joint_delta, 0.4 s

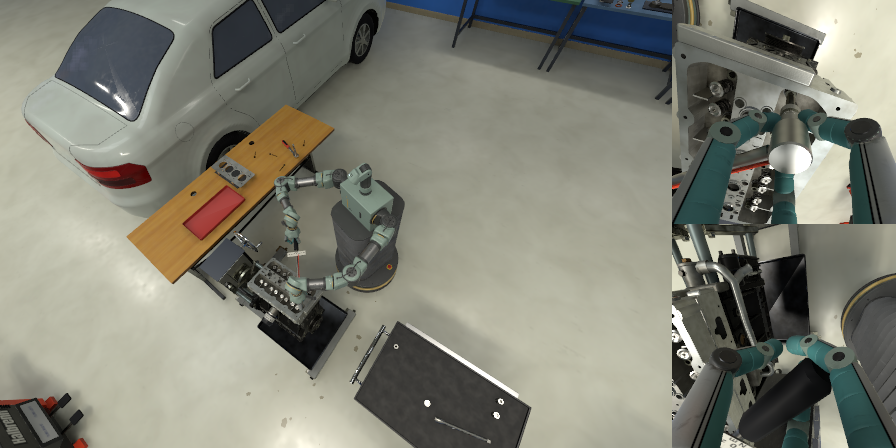R joints 85 41 -82 118 111 -110 -47, 489 -160 927, 25 3 -97, -90 36 -23, 18, tips 0 -10 147, 12 5 148, -3 28 145. L joints 96 21 -88 54 124 -112 -44, 666 199 978, 11 2 -99, 41 91 7, 14, tips 0 23 146, 12 -4 146, -8 -5 145. Torso joints 322. Base. Camera 645 713 2515, -24 -44 -87, -79 61 -9

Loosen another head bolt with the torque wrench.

R480483566302494504224497t500500500i491502497m511441477 L506502486498506514599513t501466480i467523467m525526471 B500500500
